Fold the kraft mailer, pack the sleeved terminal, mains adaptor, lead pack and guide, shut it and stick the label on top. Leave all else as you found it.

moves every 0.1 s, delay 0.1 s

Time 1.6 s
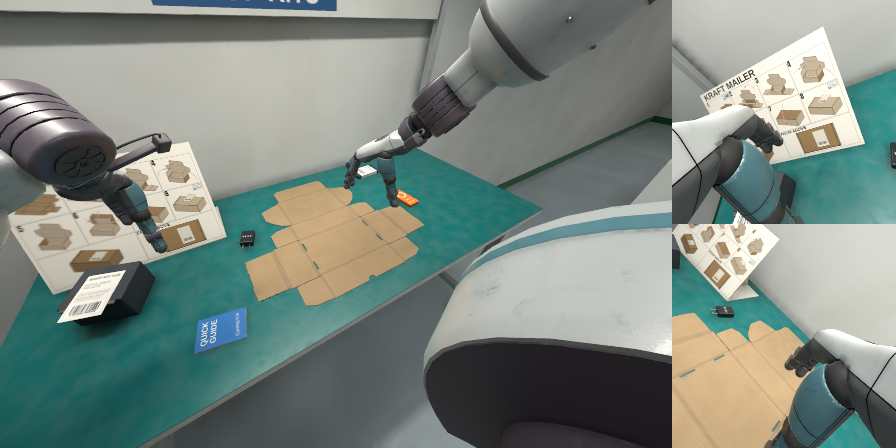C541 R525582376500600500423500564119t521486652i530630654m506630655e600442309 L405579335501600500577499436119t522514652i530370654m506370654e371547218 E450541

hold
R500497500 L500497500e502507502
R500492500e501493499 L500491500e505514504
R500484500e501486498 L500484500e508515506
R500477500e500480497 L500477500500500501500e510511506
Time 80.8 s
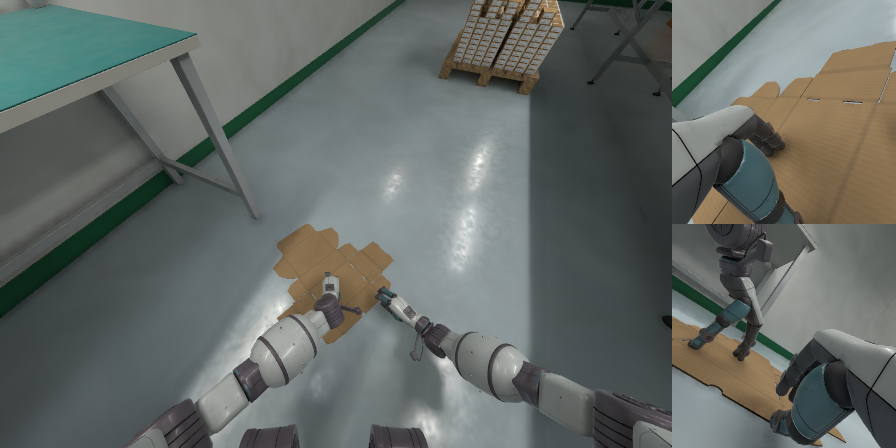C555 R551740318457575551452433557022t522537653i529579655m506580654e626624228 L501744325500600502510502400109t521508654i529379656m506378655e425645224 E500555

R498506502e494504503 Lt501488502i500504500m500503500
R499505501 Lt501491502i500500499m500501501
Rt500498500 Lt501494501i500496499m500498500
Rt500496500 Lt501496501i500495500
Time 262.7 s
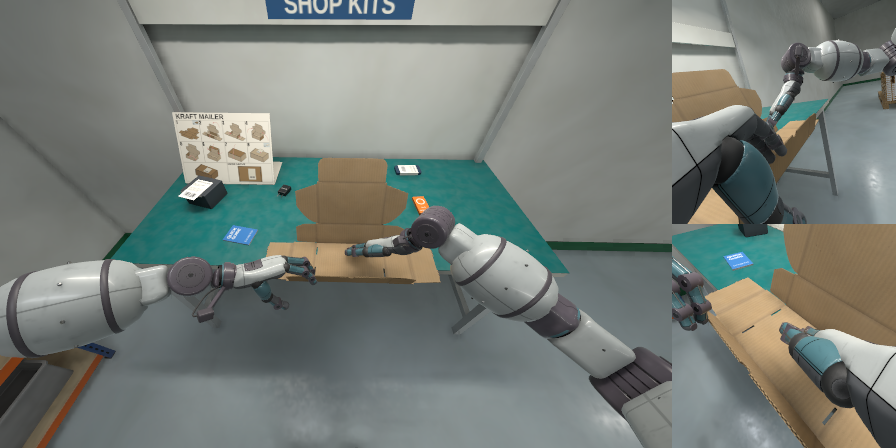C547 R530653333477585454452532582035t573628592i537677620m506689626e637617259 L477643318555583490430540441076t521490654i530393655m506393655e339570252 E500548

L496493518487491489500
L496496517486491489500t500498500
L495498515486491490500t500497500i500502500m500502500
L494501514487491490500t500501500i500500499m500501500
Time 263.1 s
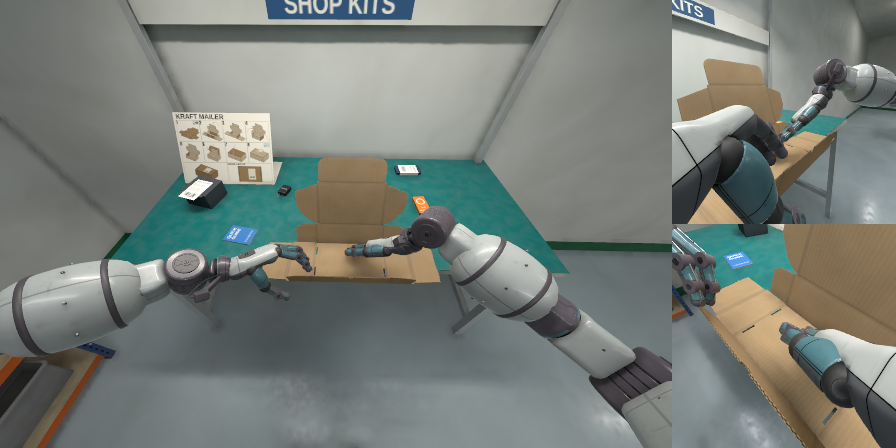C547 R530653333477585453452532582036t573628592i537677620m506690626e637617259 L475639324569571483444536425072t522488654i530397655m506396655e340575248 E500548

L494503514487491490500t500501500i500501500
L494504513487491489500t500500499i500499500e504521486
L495505513487490489500t500499500e505524483
L495509511487490490500t500499500e506524483
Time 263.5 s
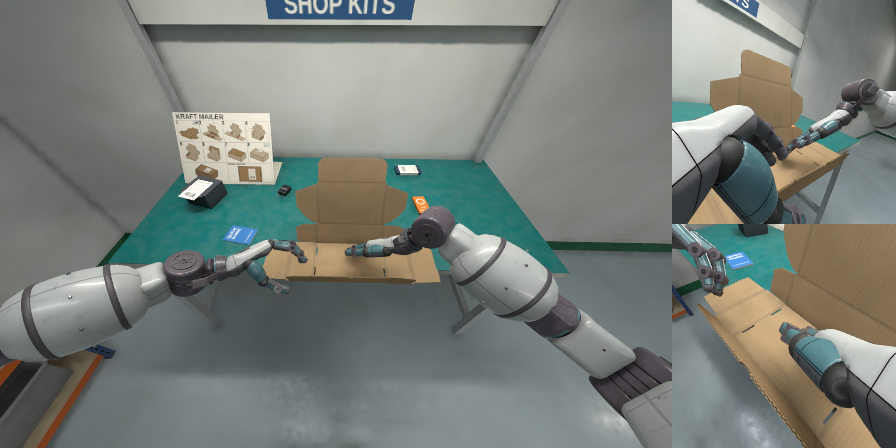C547 R530653333477585453452532582036t573628592i537677620m506690626e637617259 L473638329581556481460528413071t522488653i530397655m506397655e341581244 E500548

L495509511487491490500e507524484
Rm483486512 L495511509486491490500e508525483
L495513509486491490500e509525482
L496515509487491490500
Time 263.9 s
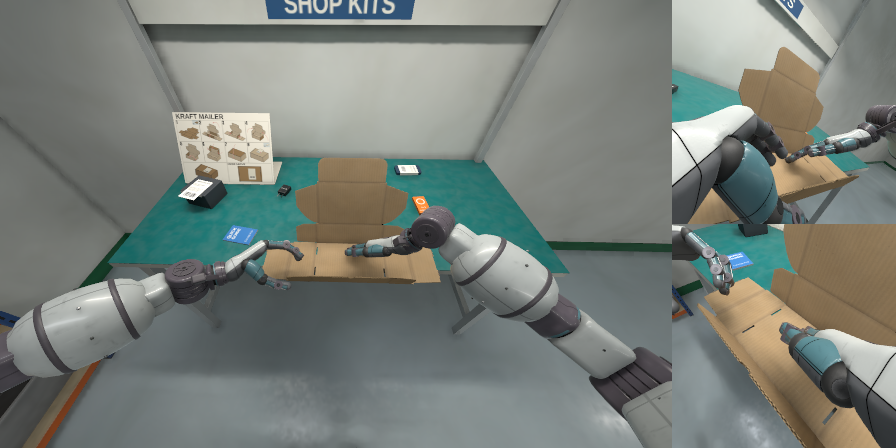C547 R530653333477585454452532582036t573628592i537677620m506690626e637617259 L471641333590540483475515404070t522487653i530397655m506397655e344591237 E500548

L499522511489492491500e515531485
L504536514492494493500e525544487
L507540521495496496500e531548494
L506525531498499499500e527536509
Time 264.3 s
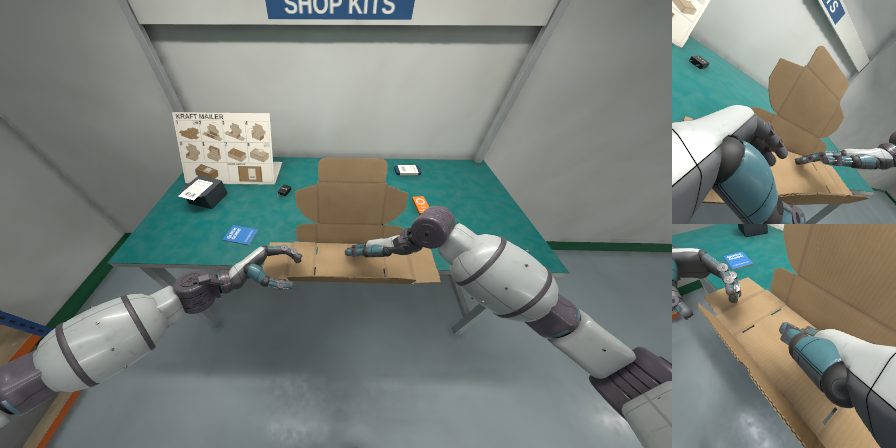C547 R530653333477585453452532582036t573628592i537677620m506690626e637617259 L471649337596525488487502401070t522487653i530397655m506397655e351605232 E500548

L508509536499502500500
L517501533500506501500
L527502524500507501500
L535502513500506501500
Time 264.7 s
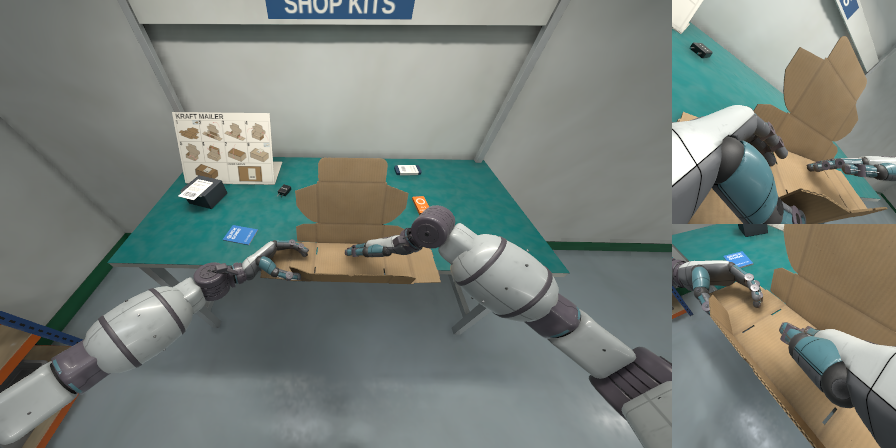C547 R530653333477585453452532582036t573628592i537677620m506690626e637617259 L476655348596523484484500401071t521489653i530397655m506397655e360615240 E500548

L535502505500504501500t500498500
L529501501500502501500
L518502501t500497500
L498502502e498497500
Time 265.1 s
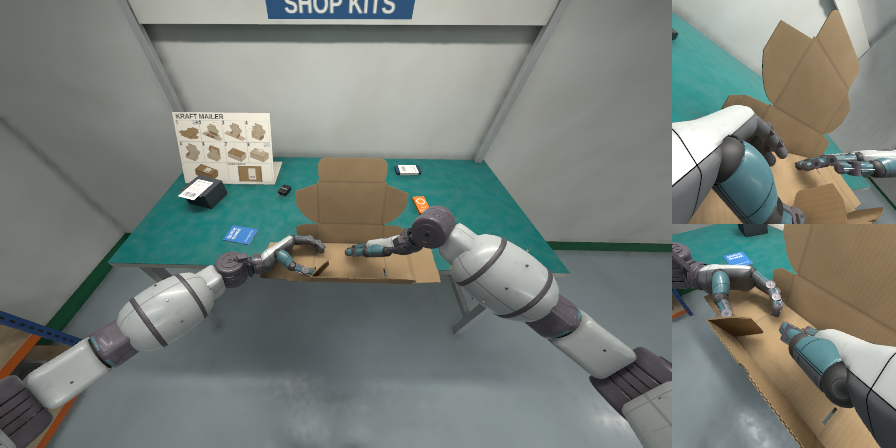C547 R530653333477585454452532582035t573628592i537677620m506690626e637617259 L489655351594524477476500403070t521487653i530397655m506397655e366618249 E500548

L477502504e492494492
L458502506500499500500e488492486
L449503509500498500500t500501500e487491484
L446501514500497500500e488490486
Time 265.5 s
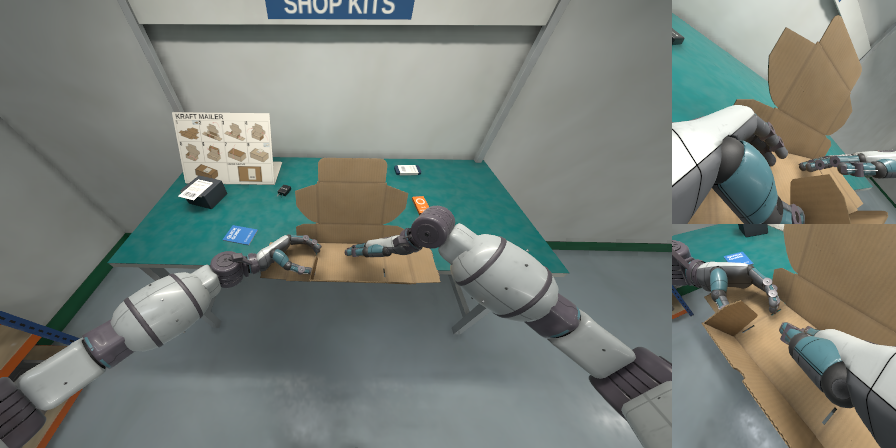C547 R530653333477585454452532582036t573628592i537677620m506690626e637617259 L478655352594525478477500403068t521486653i530397655m506397655e362615245 E500548

L452502520499496500500t500502500e492493494
L468503529t500501500e501499508
L483502538e509504521
L495501544e515505530
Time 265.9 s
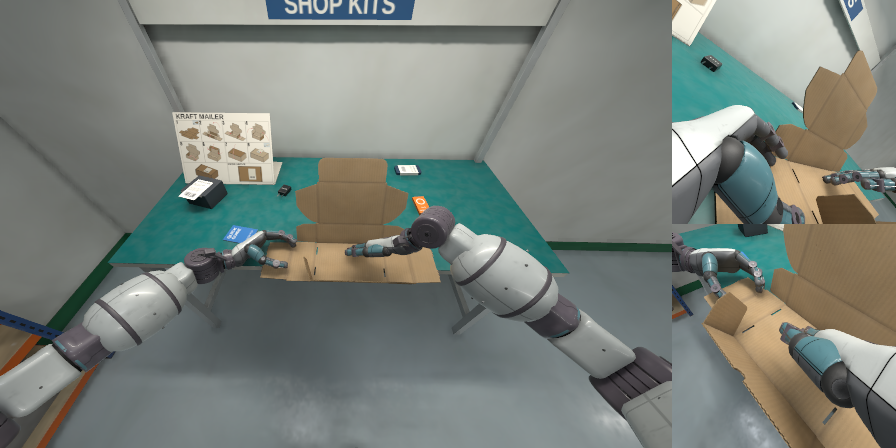C547 R530653333477585454452532582036t573628592i537677620m506690626e637618259 L462655359595525482481500402070t521487653i530397655m506397655e360614245 E500548

L505502541e517505531
L518502530500499500500e516506525
Rm482486512 L525502515e512505515
L526503497
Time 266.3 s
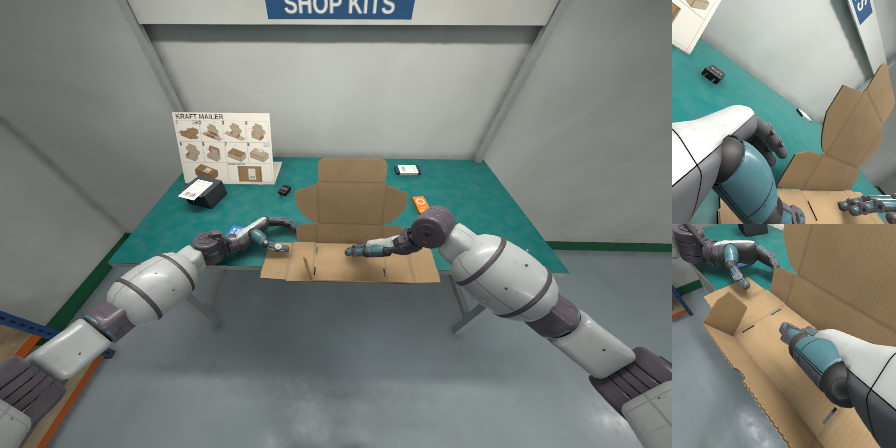C547 R530653333477585453452532582035t573628592i537677620m506689626e637617259 L463655374595524482481500402070t521487653i530397655m506397655e367616257 E500548

L520501483
L514503471
Rm482486511 L511502468
L517502470500499500500e491499481
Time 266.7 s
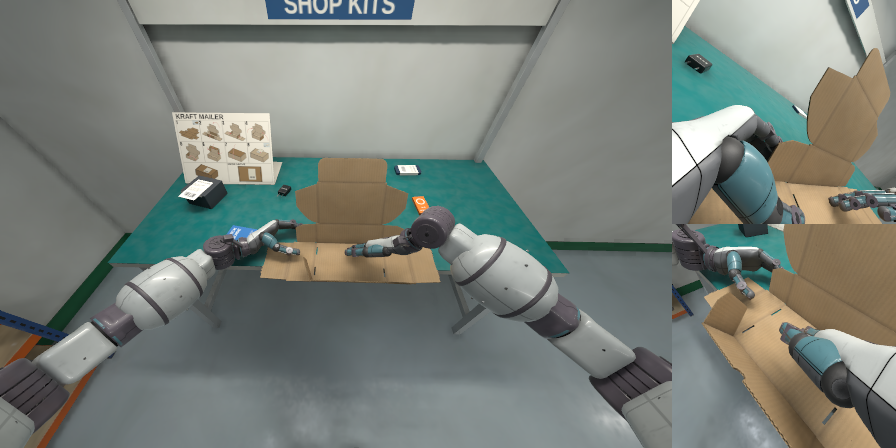C547 R530653333477585454452532582035t573628592i537677620m506690626e637617259 L472655368595524483482500402070t521487653i530396655m506397655e367617254 E500548

L526503475500498500500e495501487
L532502482499498499500i500502500e501504494
L536502488499499499500e505506501
L539502492500500500500i501504500e508506508
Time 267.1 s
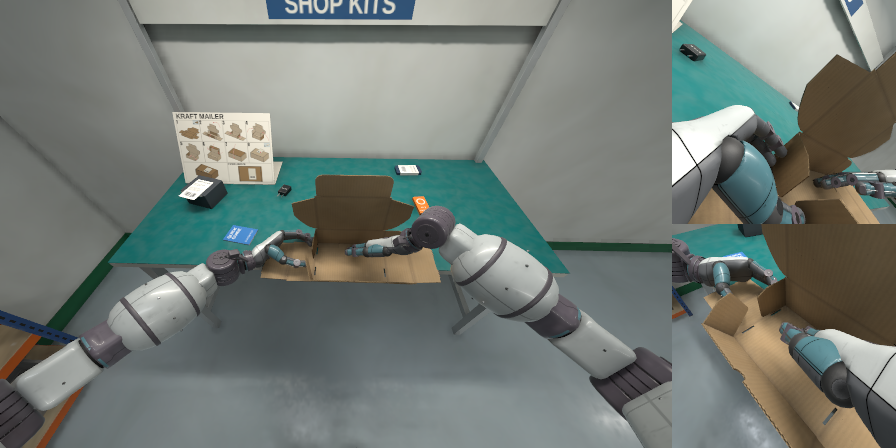C547 R530653333477586454453532582035t573628592i537677620m506689626e637617259 L480655357596524486486500401071t521487653i529394654m506397655e364617247 E500548

L534502497500499500500e508504511
L522501501m500499500e506502509
Rm482486512 L512502502t501501500i500499500m500498500
hold
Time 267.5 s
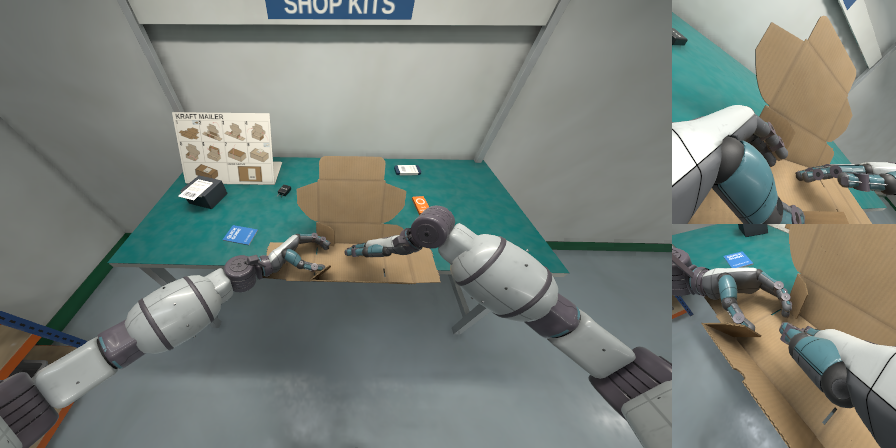C547 R530653333477585453452532582036t573628592i537677620m506690625e637617259 L493655354596524488487500401069t521487653i530398654m506398655e367619251 E500548

Rm482486513 L499502502
L490502503
L477502504
Rm482487511 L460503504
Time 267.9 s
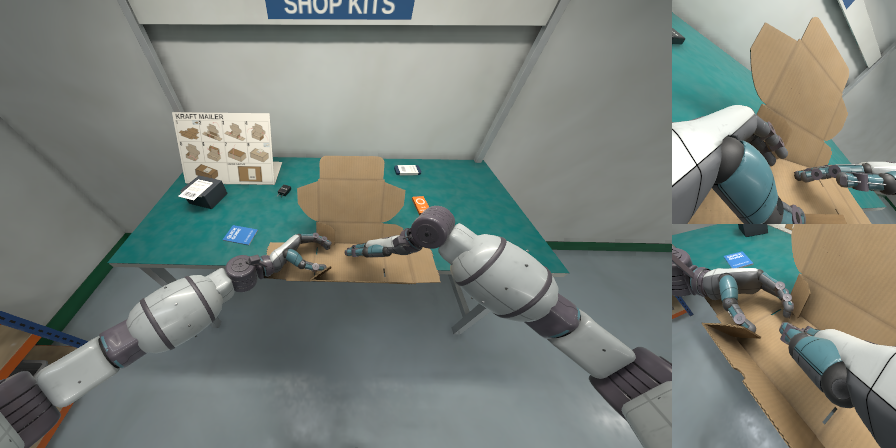C547 R530653333477585453452532582036t573628592i537677620m506690626e637617259 L492655354596524487487500401069t522487653i530397654m506397655e367619250 E500548

Rm482485512 L450498504500501500500
L451487502500504500500e480480489
Rm482487511 L462480502499505500500e480477497
Rm482486511 L479487503499504500500e489486500
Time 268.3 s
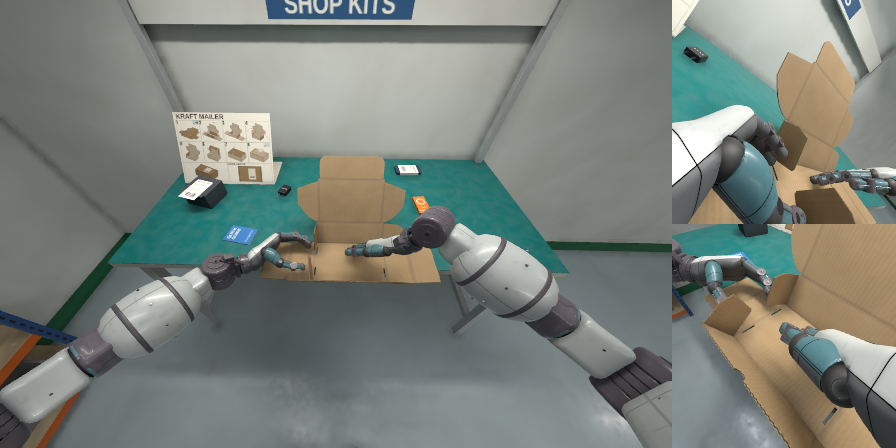C547 R530653333477585453452532582035t573628592i537677620m506689626e637617259 L474653355596524485485501401070t522487653i530397654m506396655e361615243 E500548

L495499502t499500500m500501500e497497501
hold
hold
hold
